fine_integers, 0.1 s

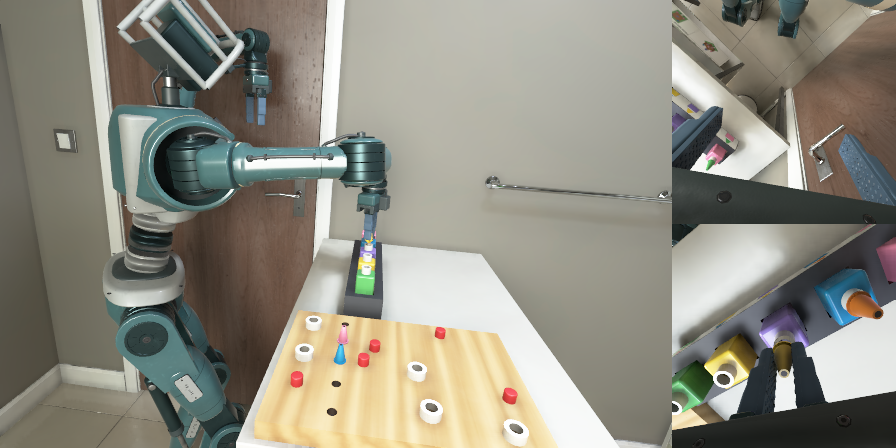R 505 -152 151, 0 0 -100, 79 62 0, 16. L 266 147 427, 0 0 -100, 0 100 0, 110. Base. Camera -46 -980 479, 45 84 -29, 89 -45 7
50522,-15204,15081,13745,28181,-29,1594,26559,14665,42732,4,-31412,62,11000,0,0,0

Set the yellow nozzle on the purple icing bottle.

50622,-15204,14681,13745,28183,-33,913,26559,14668,42734,4,-31413,60,11000,-14,-15,-3
